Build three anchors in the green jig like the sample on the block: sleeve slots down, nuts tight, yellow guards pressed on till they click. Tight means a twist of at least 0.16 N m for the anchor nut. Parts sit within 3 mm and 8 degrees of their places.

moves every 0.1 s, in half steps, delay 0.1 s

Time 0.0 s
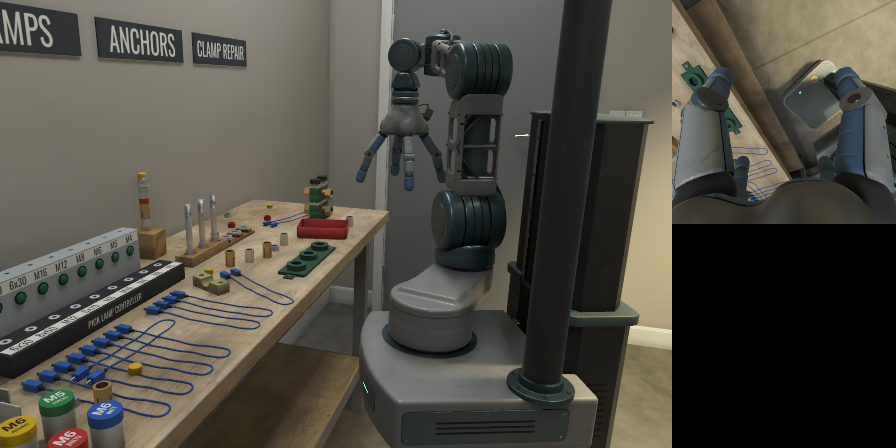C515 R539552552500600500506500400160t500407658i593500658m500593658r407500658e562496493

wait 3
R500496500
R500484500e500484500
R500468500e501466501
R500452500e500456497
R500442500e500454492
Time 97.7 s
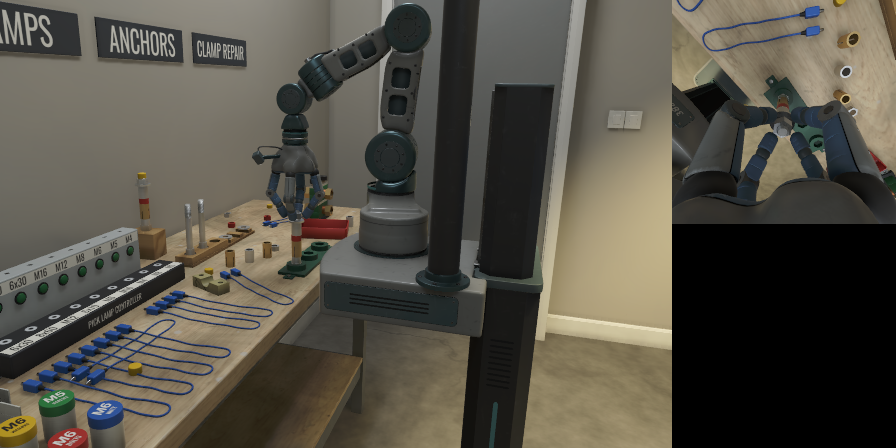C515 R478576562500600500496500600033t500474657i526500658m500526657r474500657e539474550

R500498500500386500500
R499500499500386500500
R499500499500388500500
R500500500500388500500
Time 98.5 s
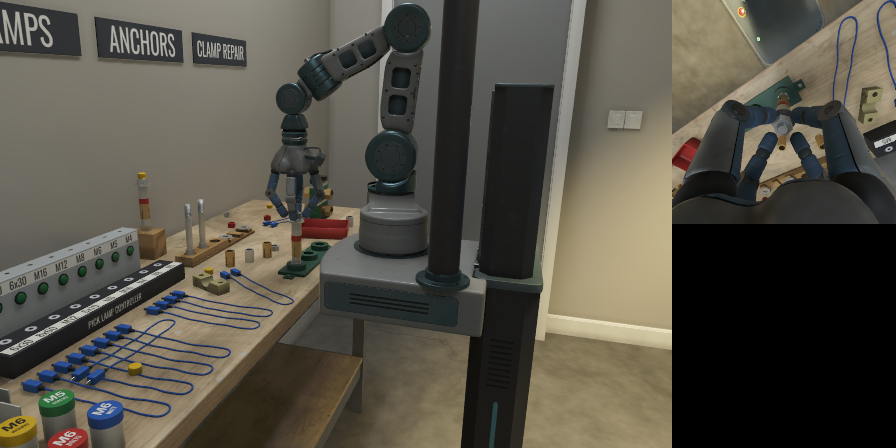C515 R477576562500600500401500488033t500474657i526500658m500526657r474500657e538474550

R500500500500386500500
R500500500500386500500
R500500500500386500500
R500500500500386500500
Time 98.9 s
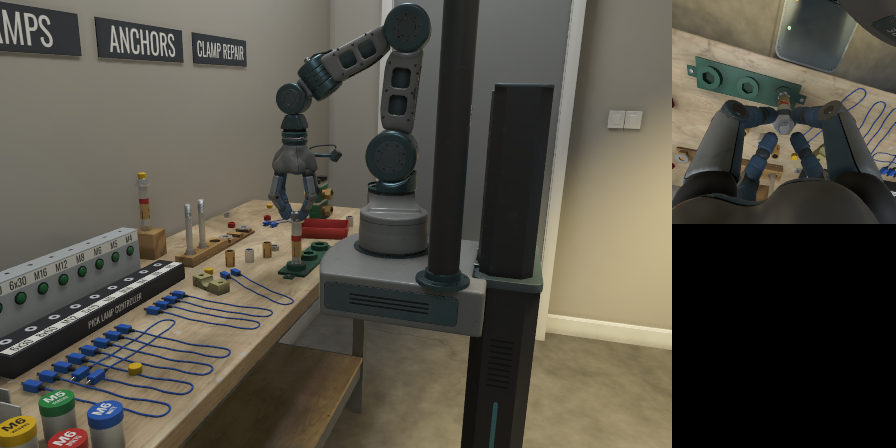C515 R477576562500600500441500419033t500474657i526500658m500526657r474500657e538474550

R500500500501388501500
R500500500501388501500
R500500500500386500500
R500500500501386499500
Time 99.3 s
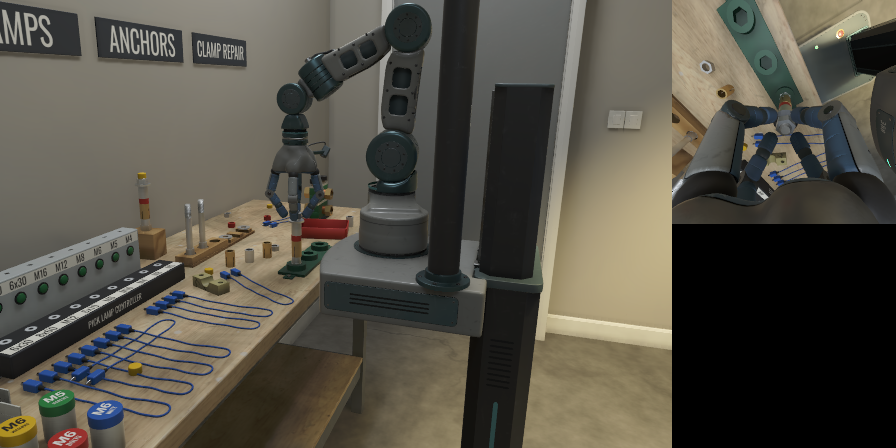C515 R477576562500600500519500402033t500474657i526500658m500526657r474500657e538474550

R500500500500386500500
R501500499500386500500
R500500500500386500500
R500500500501412501500
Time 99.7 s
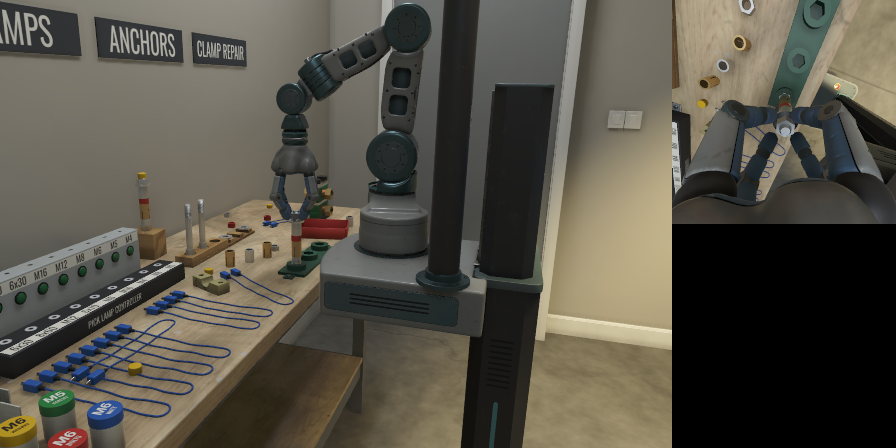C515 R478576562500600500585500447033t500474657i526500658m500526657r474500657e538474550

R500500500501456501500
R501500501500488500500
hold
Rt500505500i494500500m500495500r505500500
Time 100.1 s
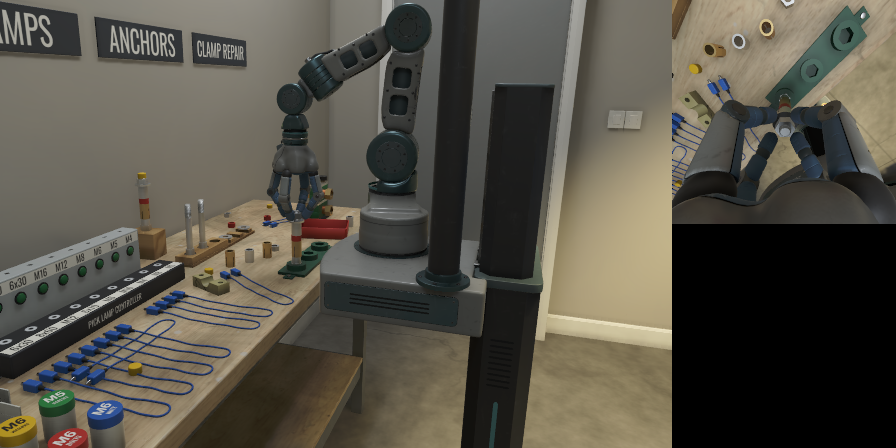C515 R478576562500600500594500465033t500474657i526500658m500526657r474500657e539474550

hold
Rm500495500
Rt500505500i494500500m500500499r505500500
Rt500505500i497500500m500501500r505500500
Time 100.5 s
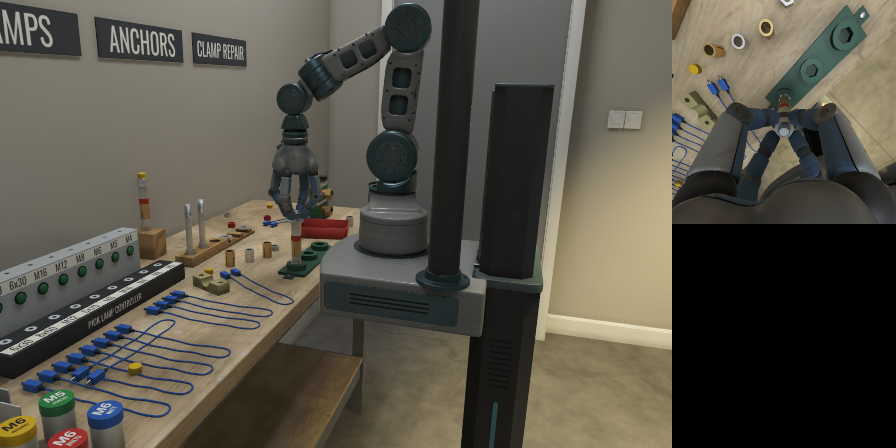C515 R478576562500600500594500465024t500479657i521500658m500522658r478500658e539474550

Rt500501500i498500499m500498499r501500500
Rt500503498i492500496m500490497r506500497
R499500499t500506496i486500493m500484494r512500494
Rt500509495i483500491m500483492r515500492
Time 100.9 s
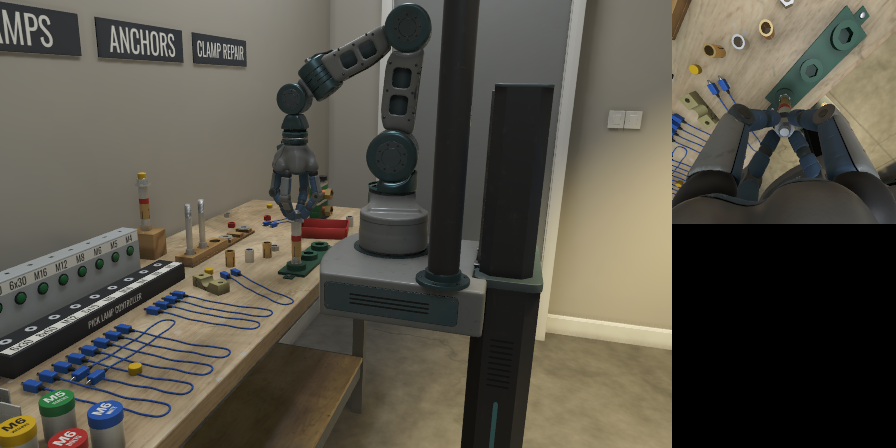C515 R478576562500600500594500465022t500481657i520500658m500521657r480500658e538474550

hold
R500498500t500507497i486500493m500487494r512500494
Rt500505497i489500494m500489495r510500495
Rt500505498
hold
Ri489501495
hold
hold
hold
R500496500
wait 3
R500498500500544500500
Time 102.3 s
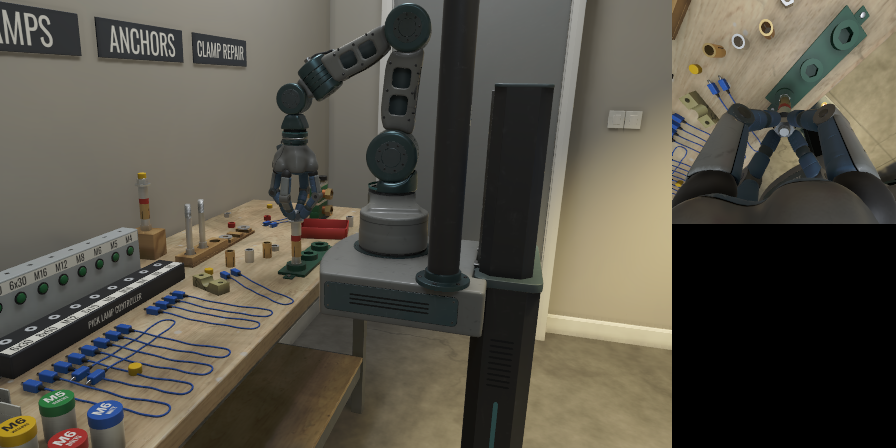C515 R477576562500600500594500465021t500481657i519500657m500521657r480500657e539474550

R500498500500590500500
R499498499500612500500t500506497i488501494r511501494
R499498499500614500500t500507497i486501494m500487494r512501494
R500498500500614500500t500508496i485501493m500485493r514501493
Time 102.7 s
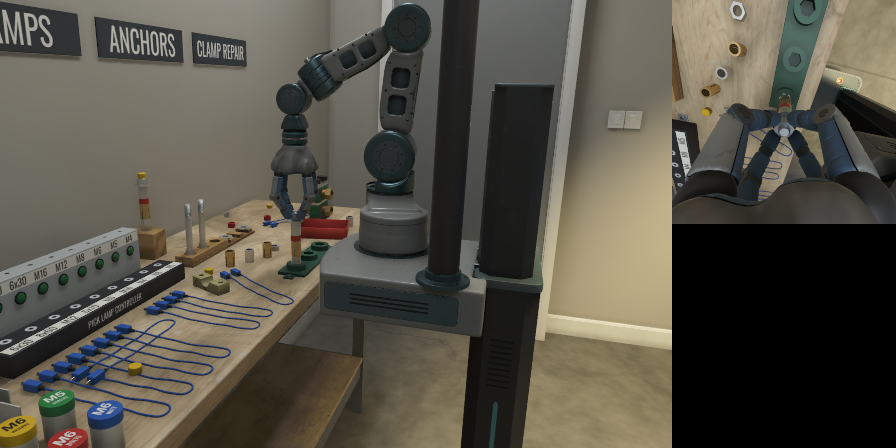C515 R477576562500600500547500412021t500481657i519500657m500521657r480500657e538474550

R500498500500614500500i484501492r515501493
R500498500500614500500i485501492r515501493e500496506
R500498500500614500500i485501492r515501492
R503498500500614500500i485501492r515501492
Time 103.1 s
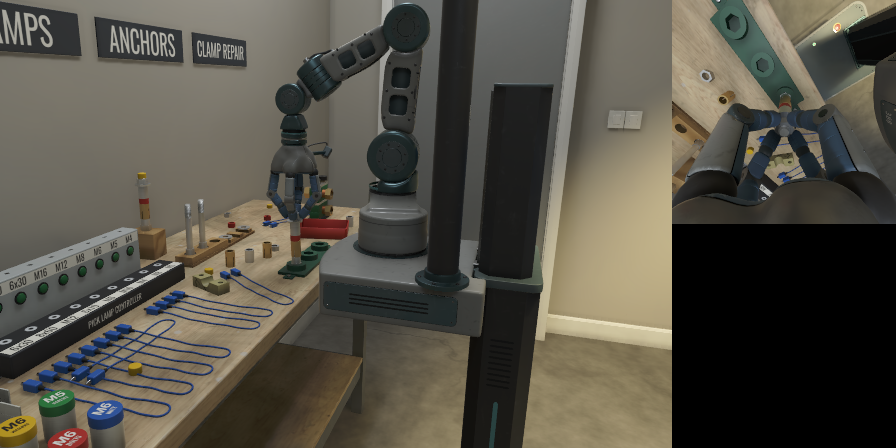C515 R478576562500600500468500405021t500481657i519500657m500521657r480500657e538474551

R499498499500614500500
R499498499500614500500
R500496500499614501500
R500496500499614501500
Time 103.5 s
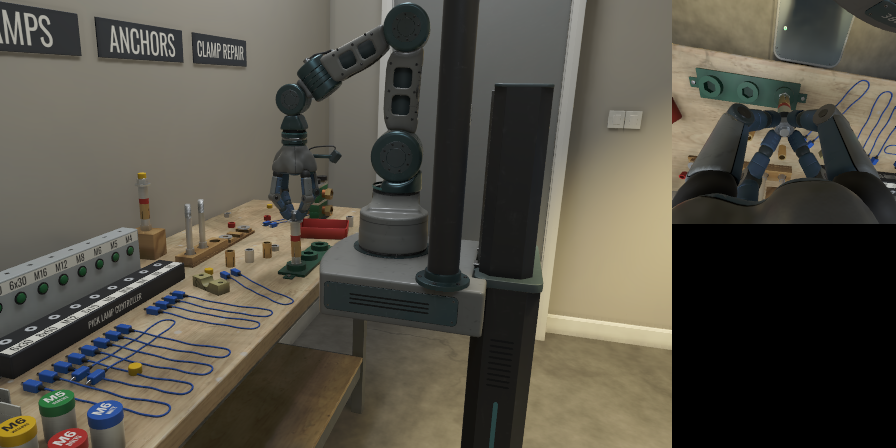C515 R478576562500600500409500459021t500481657i519500657m500521657r480500657e538474551

R500498500500614500500
R500498500500614500500
R500498500500614500500i485501492r514501492
R500498500500614500500i485501492r514501492
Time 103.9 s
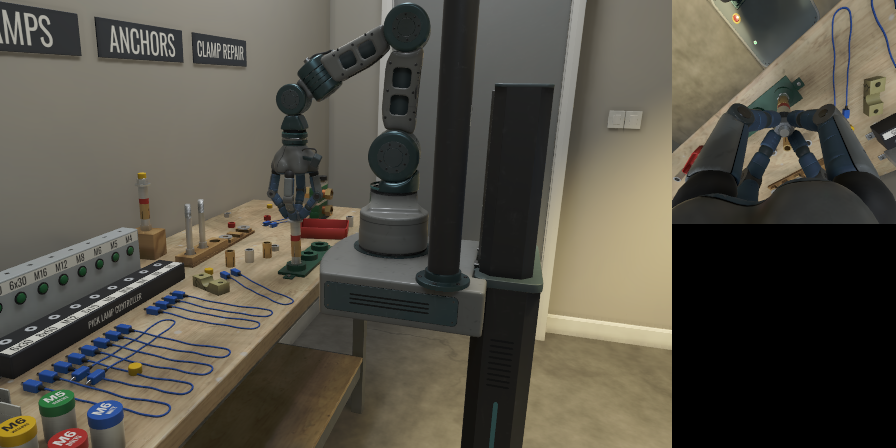C515 R477576562500600500408500539021t500481656i519500657m500521657r480500657e538474550

R500498500500614500500i485501493r514501493
R500496500500614500500i485501493r514501493
R500496500500614500500i485501493r514501493
R500498500500614500500i484501492r514501493
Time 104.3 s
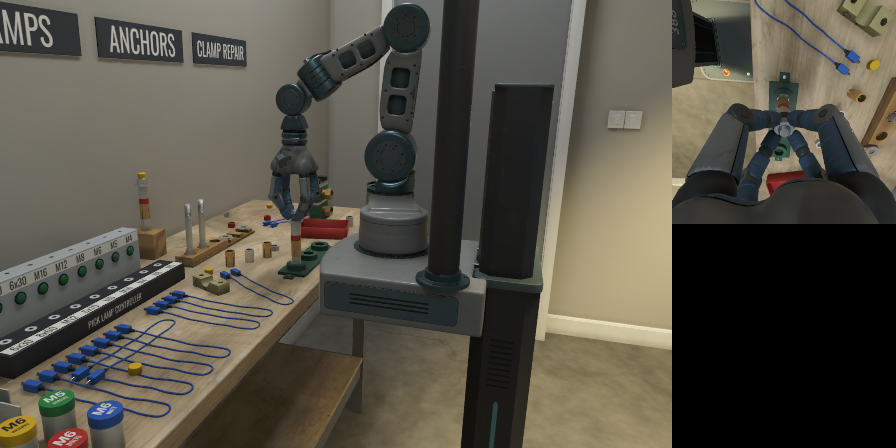C515 R477576562500600500467500594021t500481657i519500658m500521657r480500657e538474550

R500498500501614501500i484501492r514501493
R500498500501614501500i484502492r514501493e504498504
R500498500500614500500i484502492m501484492r514502493
R503498500499614501500i484502492r514502493
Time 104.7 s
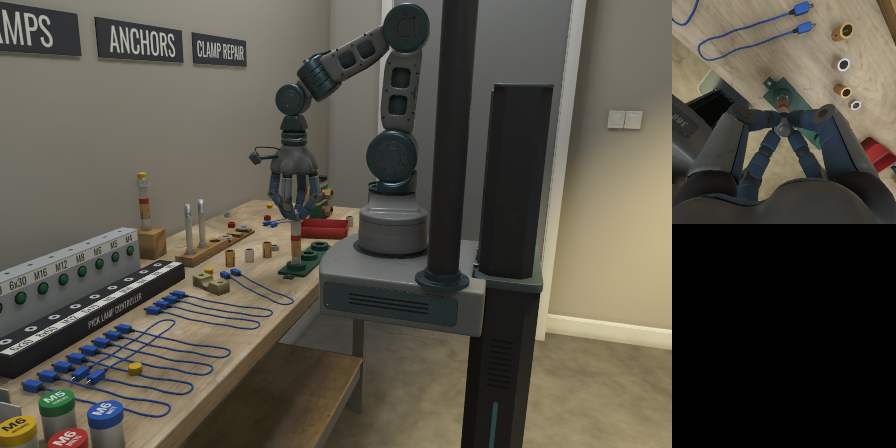C515 R478576562500600500546500589021t500481657i519500657m500521657r480500657e538474551

R499498499499614501500i484502492r514502493
R499496499500614500500i484502492r514502493
R500496500500606500500t500506498i488501495m500488495r511501495
R500498500500568500500t500502499i496500498m500496498r504500498
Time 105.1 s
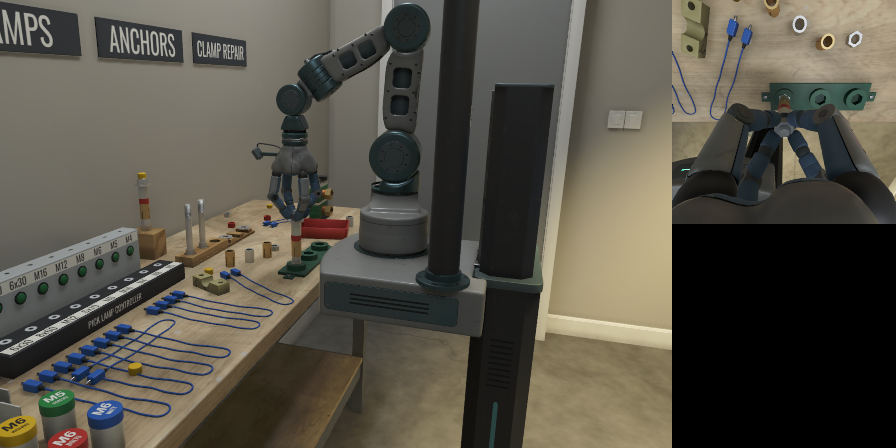C515 R477576562500600500596500528021t500481657i519500658m500521657r480500657e538474550

R500498500500526500500t500499500i501500500m500501500r499500500
Rt500497500i503500500m500503500r497500500
Rt500496500i504500500m500504500r496500500
hold
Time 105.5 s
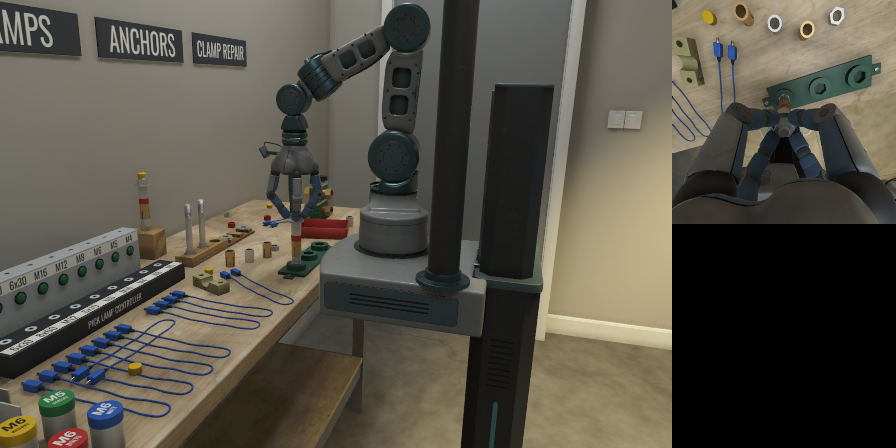C515 R477576562500600500599500517027t500478657i522500658m500524658r477500657e538474550

Rr499500500
Rt500499500i503500500r499500500
R501500499500492500500t500498500r499500500
R501500499500454500500
R500500500500414500500
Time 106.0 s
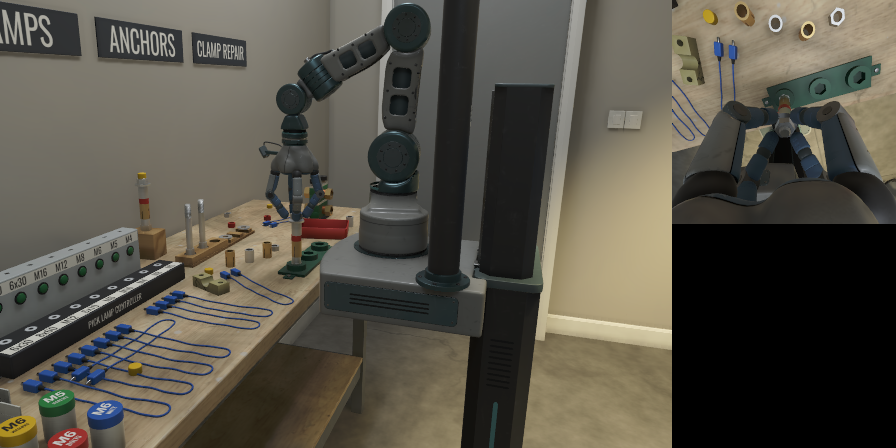C515 R477576562500600500597500522032t500475657i525500658m500526658r475500657e538474550

R500500500500392500500
R500500500500386500500
R500500500500386500500
R500500500500386500500
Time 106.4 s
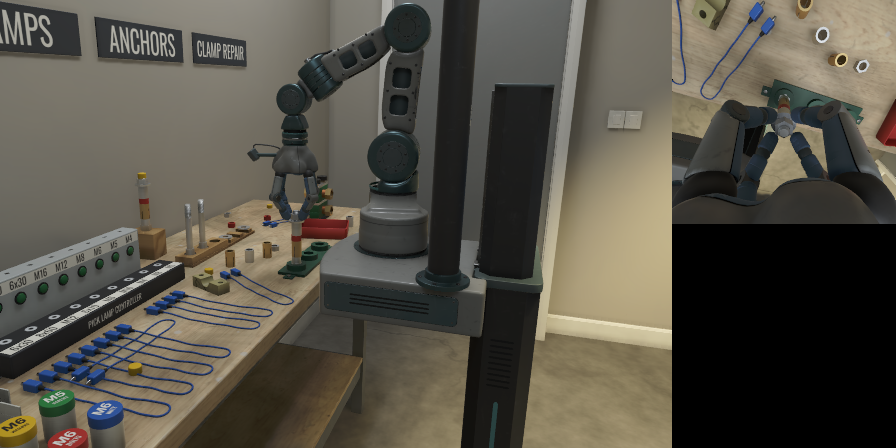C515 R478576562500600500554500584033t500474657i526500658m500526658r475500657e538474550

R500500500500386500500
R500498500500386500500
R500498500500386500500
R499500501500386500500
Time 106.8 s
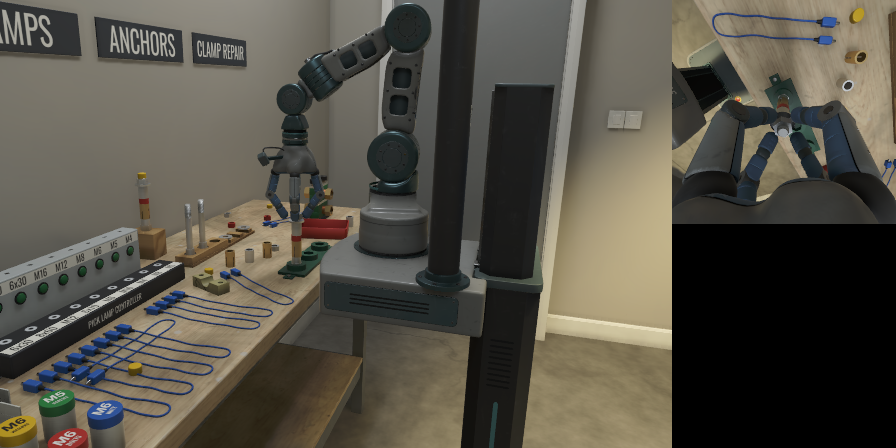C515 R477576562500600500475500597033t500474657i526500658m500526658r475500657e539474550

R500500500500388500500
R500500500500388500500
R500500500501386499500
R500500500501386499500
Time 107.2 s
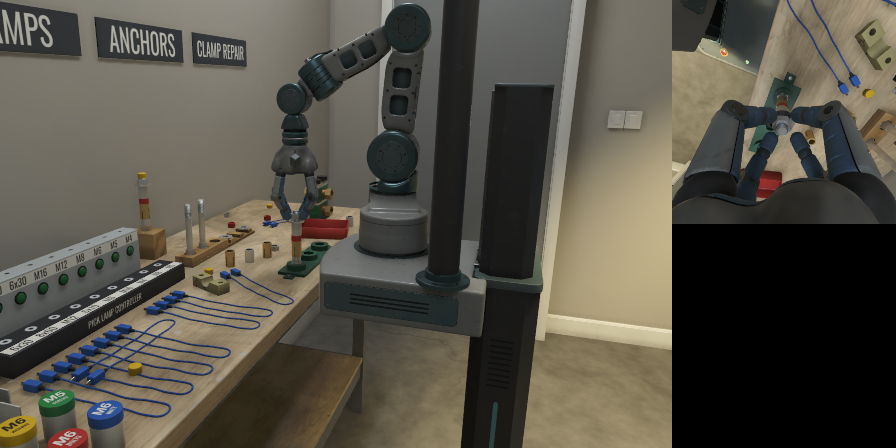C515 R478576562500600500412500548033t500474657i526500658m500526658r475500657e538474550

R500500500500386500500
R500500500500386500500
R500500500500386500500
R499500499500386500500
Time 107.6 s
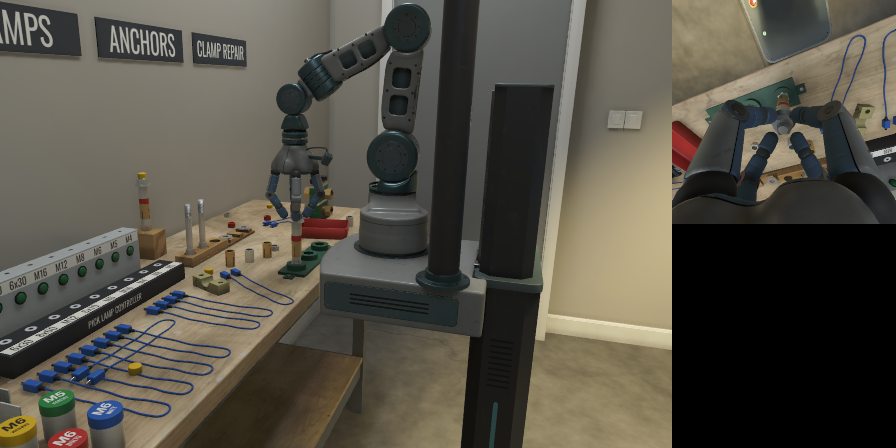C515 R478576562500600500405500468033t500474657i526500658m500526658r475500657e538474550

R500500500500388500500
R500500500500388500500
R500500500500386500500
R500500500501386501500
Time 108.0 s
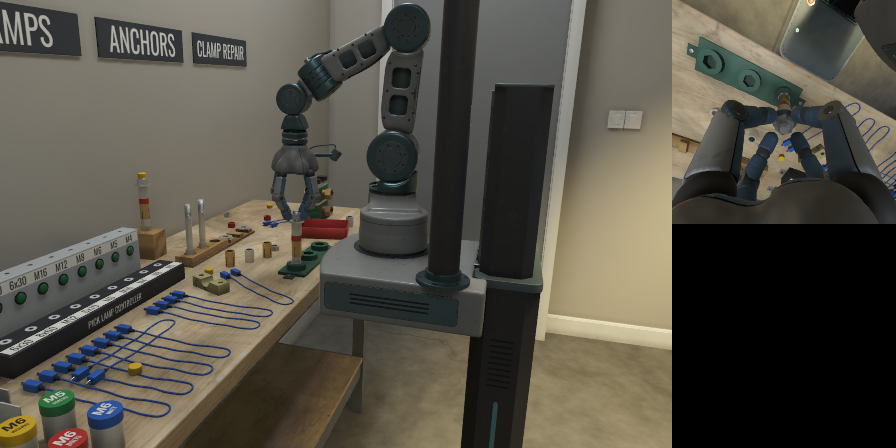C515 R477576562500600499459500409033t500474657i526500658m500526658r475500657e538474550

R500500500501386501500
R500500500500386500500
R500500500501386499500
R500500500500386500500
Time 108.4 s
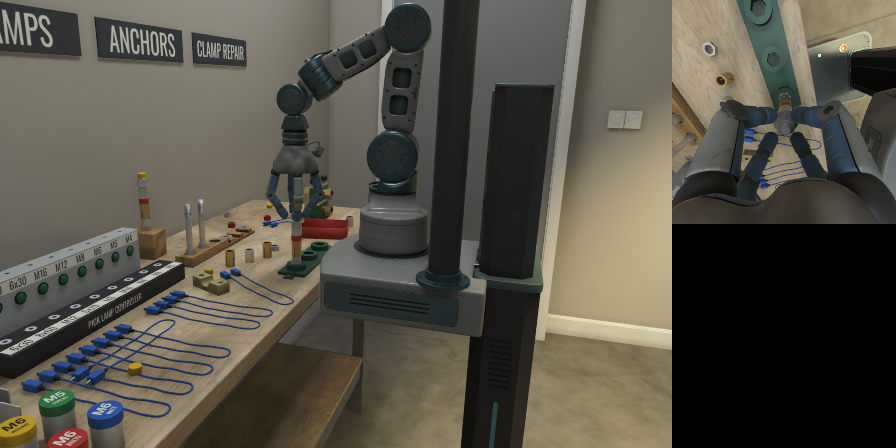C515 R477576562500600500539500408033t500474657i526500658m500526658r475500657e538474550

R500498500500386500500
R500498500500394500500
R500500500501432501500
hold
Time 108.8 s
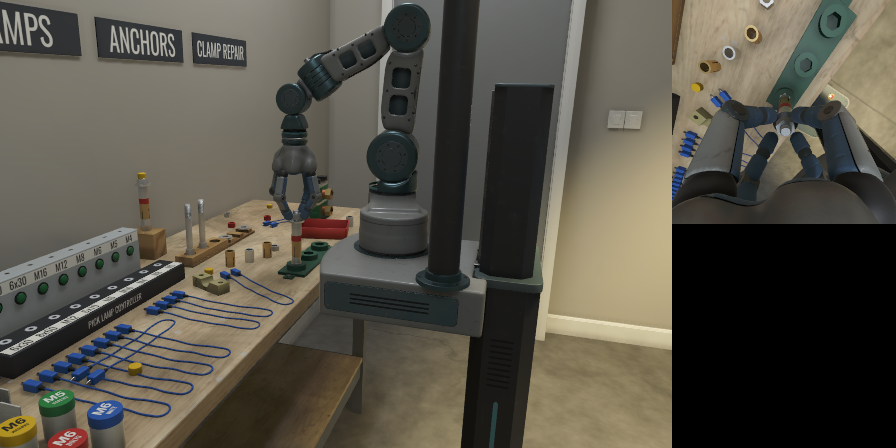C515 R477576562500600500592500461033t500474657i526500658m500526658r475500657e538474550

R500500500500496500500
Rt500504501i494500500m500495500r504500501
hold
Rt500505500i494500500m500495500r505500500
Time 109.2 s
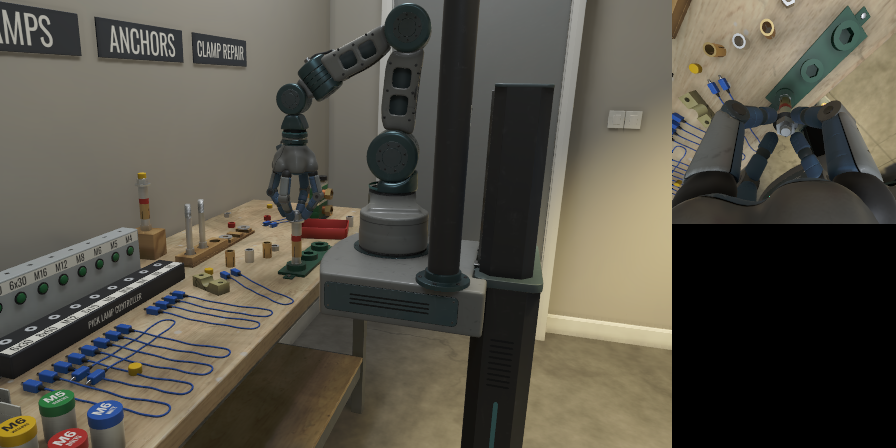C515 R477576562500600500594500466029t500476658i524500658m500524658r476500658e538474550

Rt500506500i494500500m500499500r506500500
Rt500506499i499500499r506500499
Rt500505500r501500500
Rt500502499i492500497m500494498r506500498
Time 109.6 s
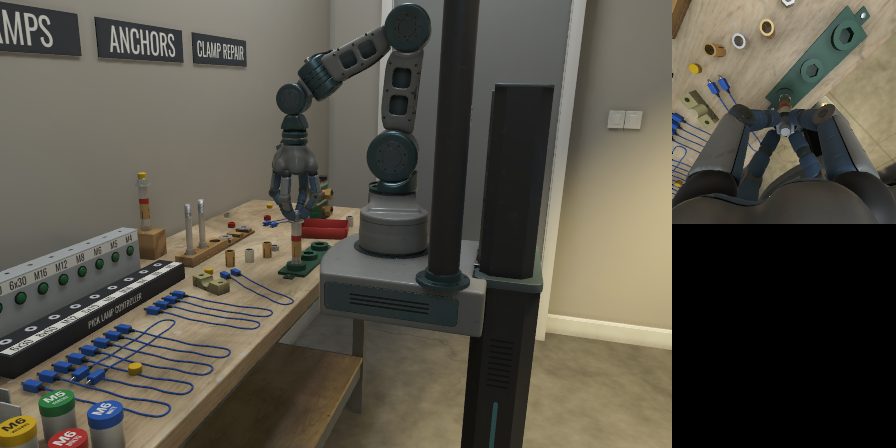C515 R477576562500600500594500466022t500482658i522500659m500523658r479500659e538474550

Rt500505497i486500495m500488495r511500495
Rt500506496i485500494m500485494r514500493
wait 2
Rt500506497i486500493
Ri485501493m500486493r514501493
R500500500i485501493r514501493
Rt500507497i485501493r515501493
Ri485501493m500485493r515501493
Rr515501492
Ri484501492r515501492
R500502500t500507496i484501492r516501492
R500502500500508500500t500510495i480501490m500481490r519501490
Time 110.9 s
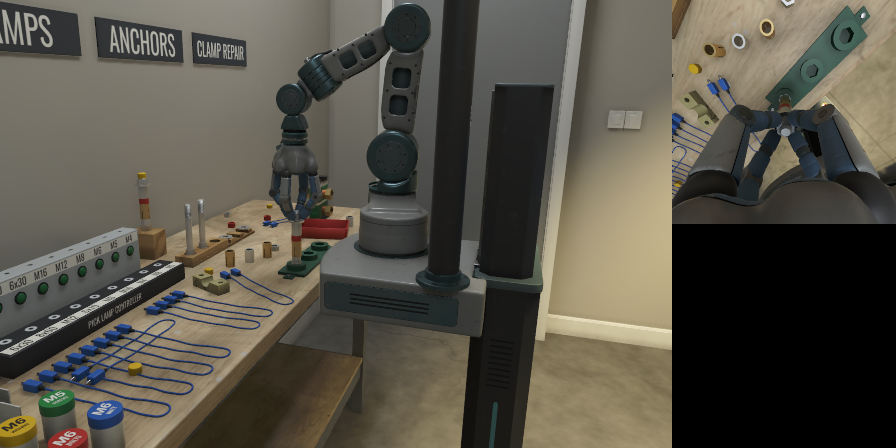C515 R477576562500600500594500465020t500483657i520500658m500522658r480500658e538474550

R500500500500546500500t500516491i471501483m500472484r528501483
R500500500500588500500t500519489i467501478m500467479r533501478
R500500500500610500500i466501478r533501478
R500500500500614500500i467501478m500467479r533501478
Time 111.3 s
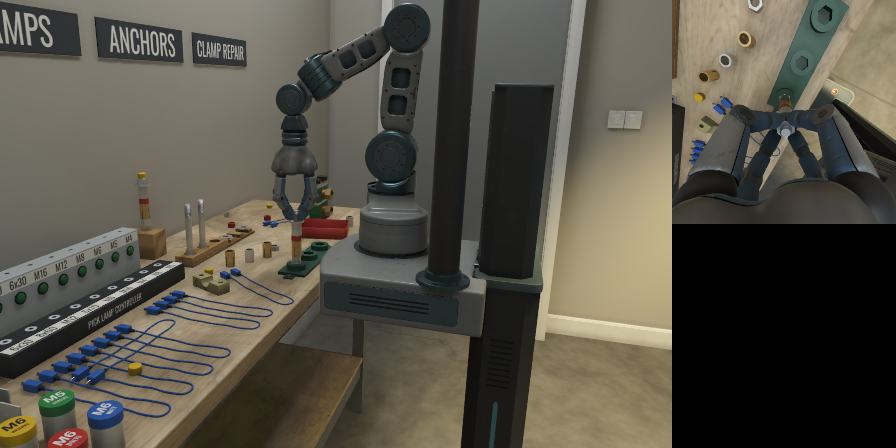C515 R477576562500600500564500423018t500484656i519500658m500521657r481500657e538474550

R500500500500614500500i467501479r533501479
R499500499501612501500i467501479r533501479
R499500499501612501500i467501479r533501479e500496506
R499500499499614501500i467501479r533501478
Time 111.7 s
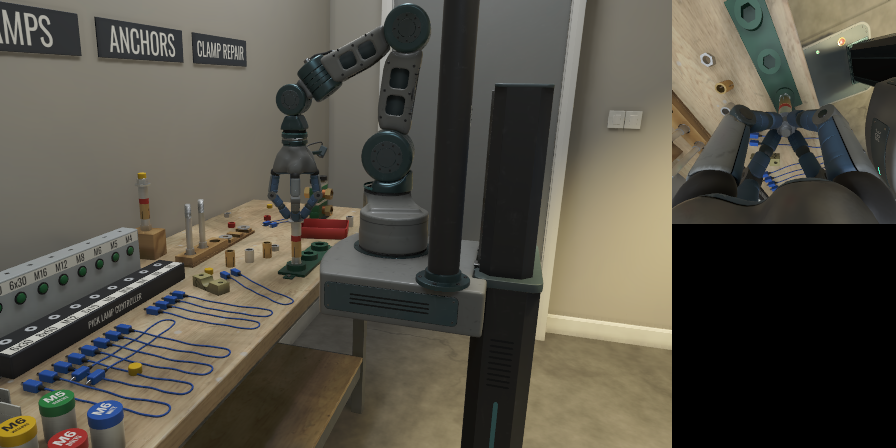C515 R477576562500600501488501401018t500484656i519500658m500521657r481500658e538474550

R501500499499614501500i467501479r533501478
R497500500500614500500i467502479r533502478
R497500500500614500500i467502479r533502478
R501500501500614500500i467502479r533502478
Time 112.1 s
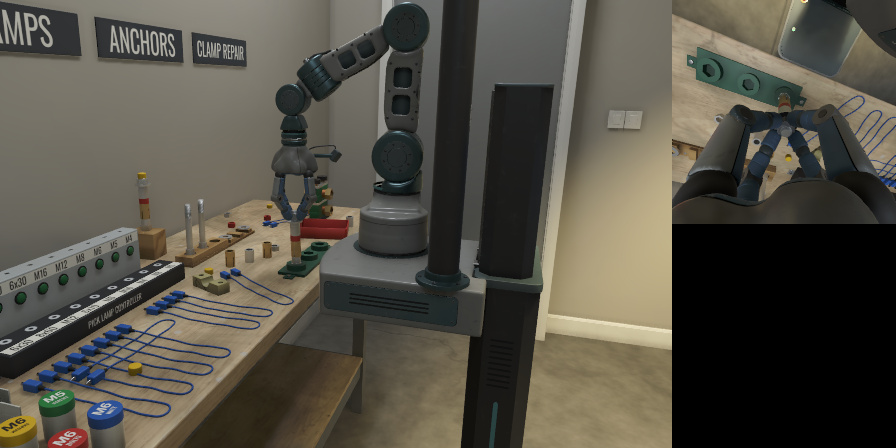C515 R477576562501600500419500441018t500484656i519500658m500521657r481500657e538474551

R500500500500614500500t500517490i467502479r533502478
R500500500500614500500i467502479r533502478
R500500500501614501500i467502479r533502478
R500500500501614501500i467502478r533502478
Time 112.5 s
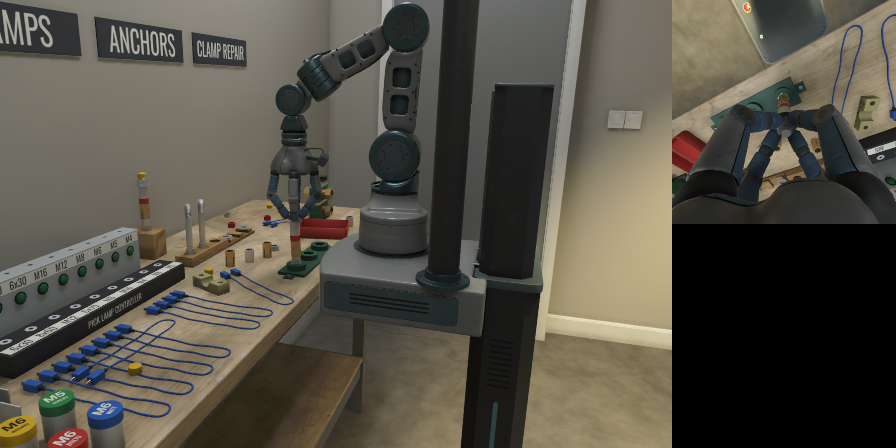C515 R477576562500600500402500520018t500484656i519500658m500521657r481500657e538474551

R500500500499614501500i467502479r533502479
R500500500499614501500i467502479r533502479
R500500500500614500500i467502479r533502479
R500500500500614500500t500517491i467502479r533502479
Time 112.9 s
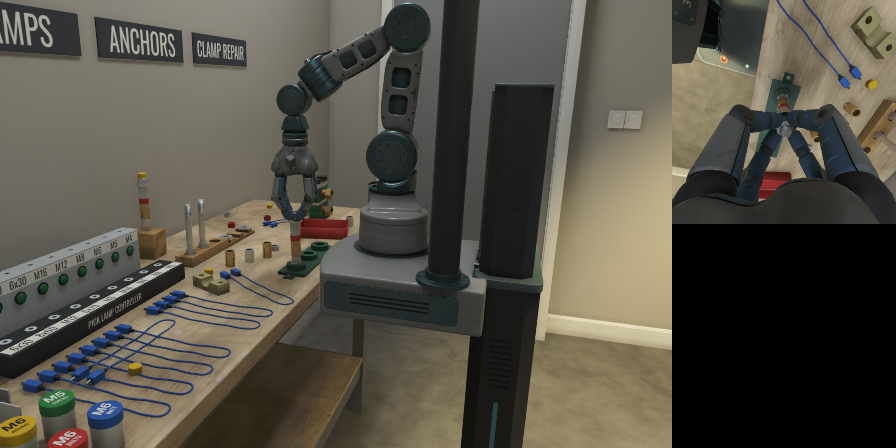C515 R478577562500600500448500585018t500484656i519500658m500521657r481500657e538474550

R500500500500614500500i467502479r533502479
R500500500500614500500i467503479r533503479
R499500501500614500500i467503478m500466478r533503478
R500500500499614501500i467503478r533503478e502498504
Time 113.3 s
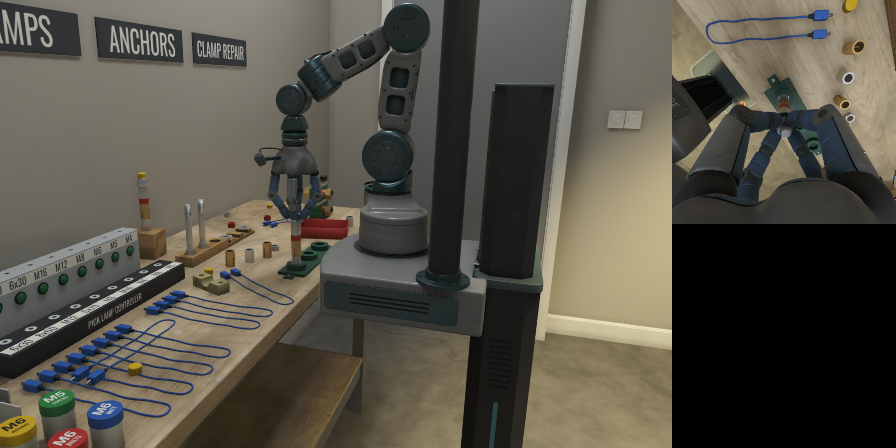C515 R477577562500600500527500596018t500484656i519500658m500521657r481500657e538474550

R500500500500614503500i467503478r533503478
R501500499501614501500i467503479m500467479r533503479
R497500500500614500500i467503478m500466478r533503478
R497500500500606500500t500513493i474502485m500474485r526502485
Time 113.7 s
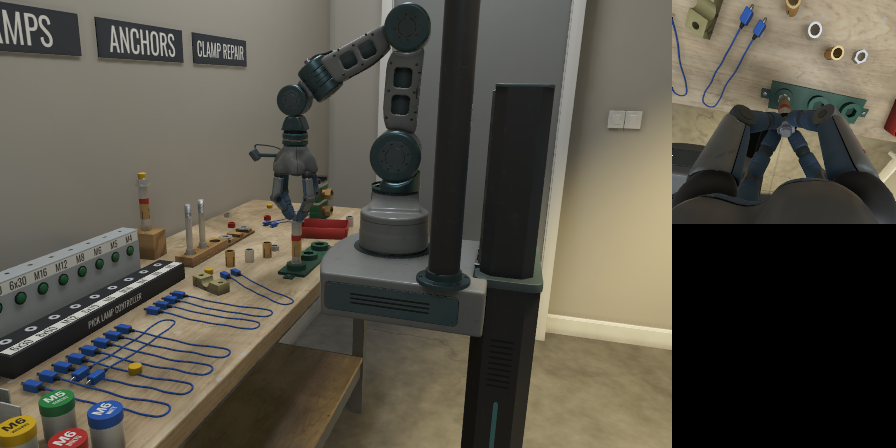C515 R477577562500600500589500545018t500484656i519500658m500521657r481500657e538474551

R501500501500568500500t500504498i491501496m500491496r509501496
R500500500500526500500t500499500i501500500m500501500r499500500
Rt500497500i503500500m500503500r497500500
Rt500495500i505500500m500505500r495500500
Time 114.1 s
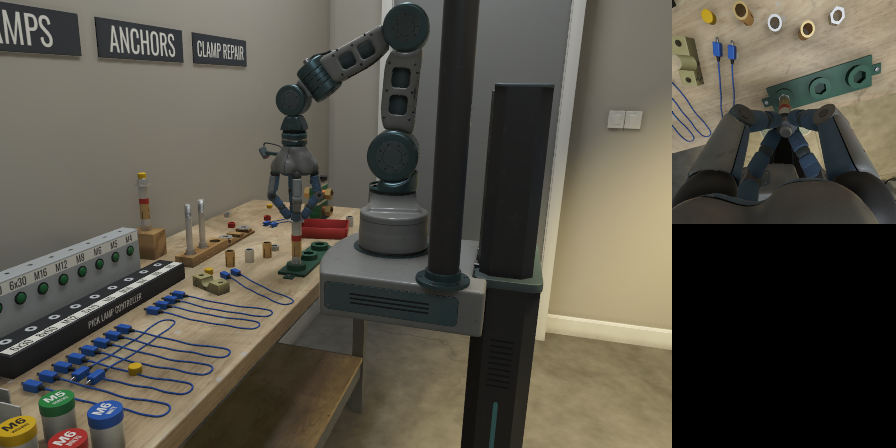C515 R477577562500600500599500517023t500482657i521500658m500523658r479500658e538474550

Rt500493500i506500499m500505499r495500499
Rt500494501m500503500
Ri502500500m500500499
R500500500500492500500m500499500
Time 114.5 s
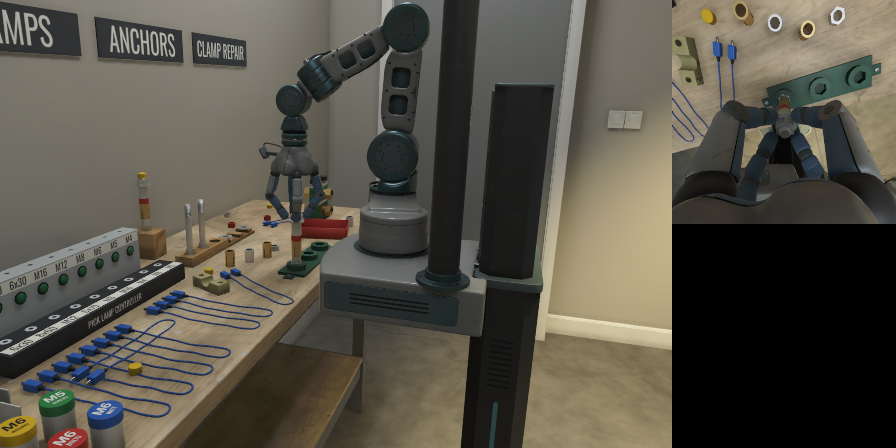C515 R477577562500600500599500517033t500475657i526500657m500527657r474500657e538474550

R500500500500456500500
R500500500500416500500
R500500500500394500500
R500500500500388500500
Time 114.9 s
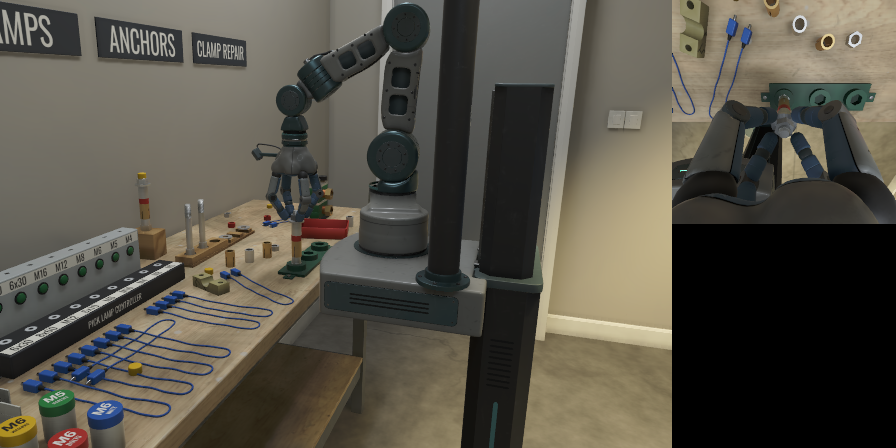C515 R477577562500600500578500562033t500475657i526500658m500526657r474500657e538474550

R500500500500388500500
R500500500500388500500
R500500500500388500500
R500500500500390500500
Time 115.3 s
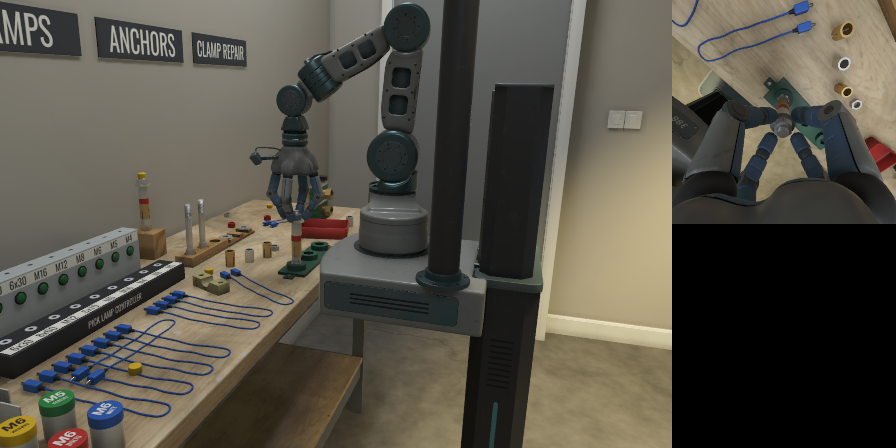C515 R477577562500600500508500600033t500475657i526500658m500526657r474500657e538474550

R500500500500390500500
R500500500500388500500
R500500500500388500500
R500500500501390499500
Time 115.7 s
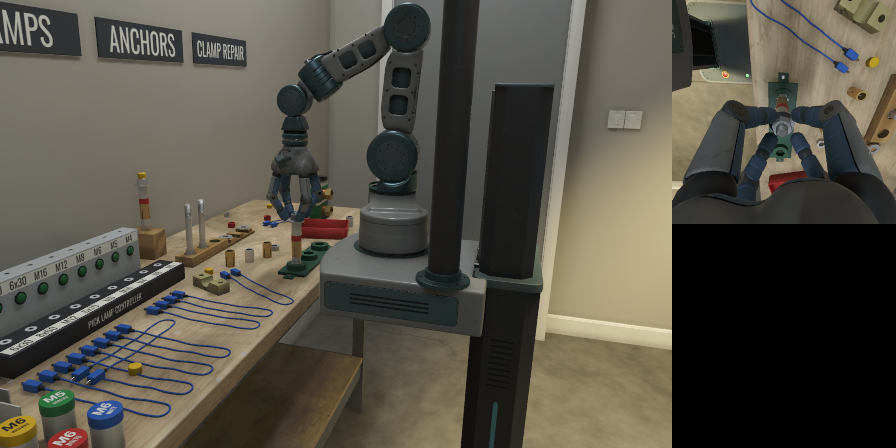C515 R477577562499600500434500575033t500475657i526500658m500526657r474500657e538474550

R500500500501390499500
R500500500501388499500
R500500500500388500500
R500500500500388500500
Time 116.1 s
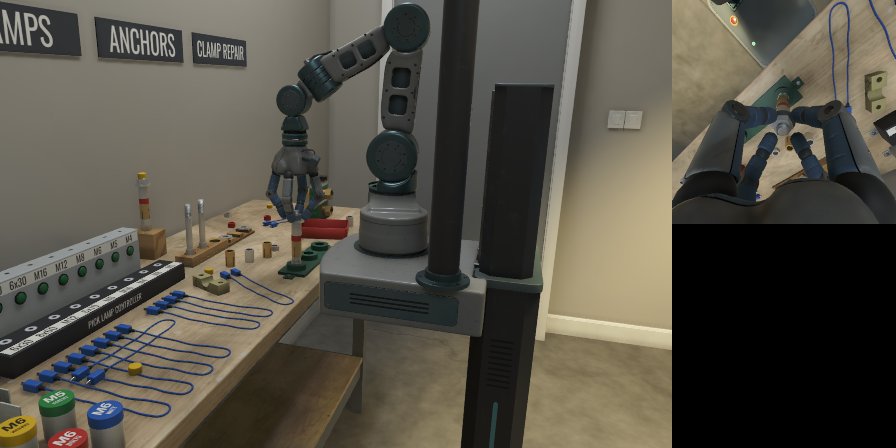C515 R477577562500600500400500505033t500475657i526500658m500526657r474500657e538474550

R500500500500390500500
R500500500501390499500
R500500500501388499500
R499500499500388500500
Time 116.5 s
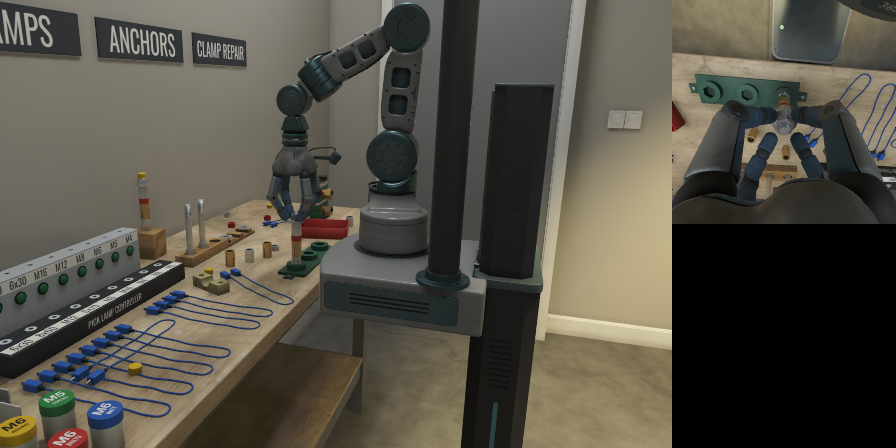C515 R477577562500600500427500431033t500475657i526500658m500526657r474500657e538474550

R500500500500390500500
R500500500500390500500
R500500500500388500500
R500500500500388500500
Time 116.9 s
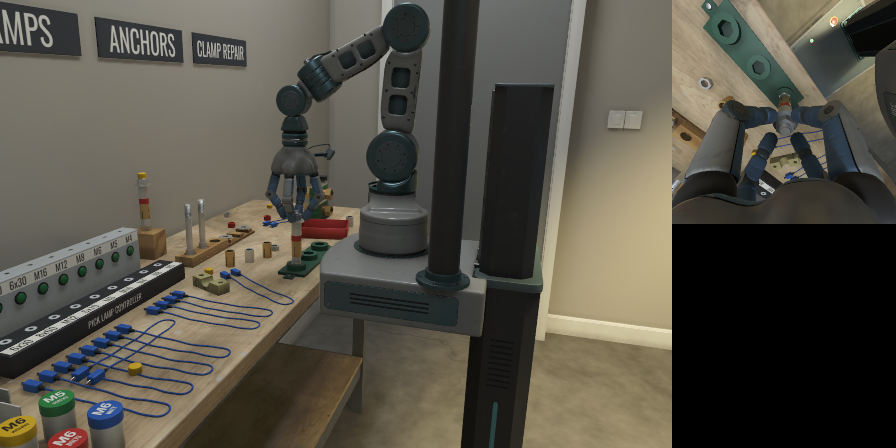C515 R477577562500600500499500400033t500475657i526500658m500526657r474500657e538474550

R500498500501390501500
R500498500501396501500
R500500500500434500500
R500502500500474500500
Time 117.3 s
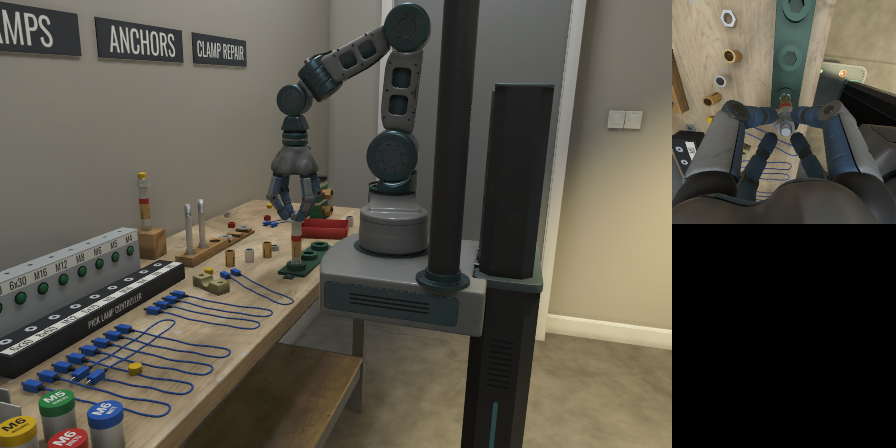C515 R477577562500600500562500422033t500475657i526500658m500526657r474500657e538474550

R500500500
Rt500505500i494500499m500495500r504500500
hold
Rt500505500
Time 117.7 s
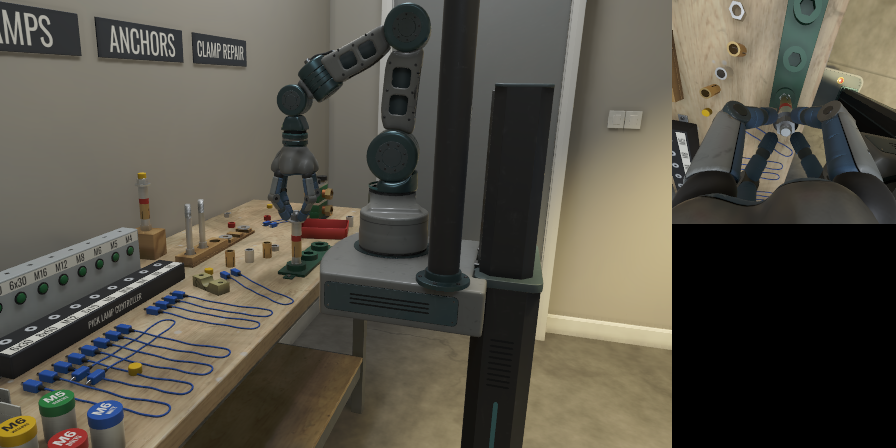C515 R477577562500600500564500423026t500478657i523500657m500523657r476500657e538474550

Rt500505500i501500500m500495500r504500500
Rt500505500i501500500m500498500r504500500
Rt500500499m500501500r504500500
Rt500501499i499500500m500498499r499500500
Rt500509496i487500495m500485494r511500495
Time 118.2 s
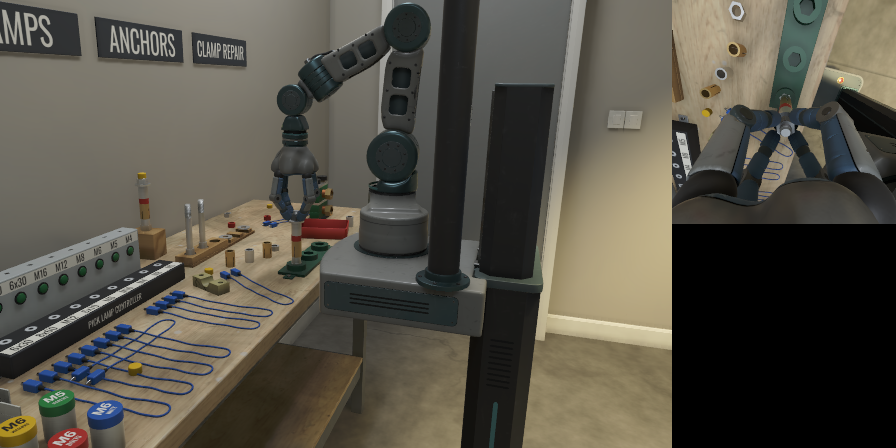C515 R477577562500600500564500423023t500481657i523500658m500523658r479500658e538474550

Rt500517492i476500487m500474486r522500487
Rt500519490i473500484m500471483r526500484
Rt500515492i479500488m500476486r521500488
Rm500476487r520500489
hold
Ri479500489
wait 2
R500500500500546500500
